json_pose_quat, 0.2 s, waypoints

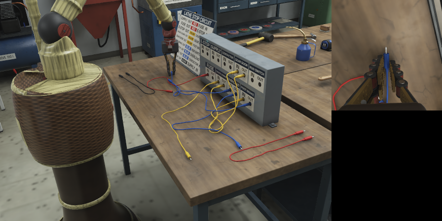R 630 302 20, 0 1 -100, 94 -35 0, 10. Base. Camera -33 -1325 716, 31 82 -47, 92 -38 -7
{"arm": {"position": [0.630, 0.302, 0.020], "rotation": [0.003, -0.821, -0.571, -0.001], "gripper": 0.010}, "base": [0.000, 0.000, 0.000]}

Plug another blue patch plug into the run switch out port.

{"arm": {"position": [0.631, 0.298, 0.055], "rotation": [0.003, -0.825, -0.566, -0.001], "gripper": 0.000}}
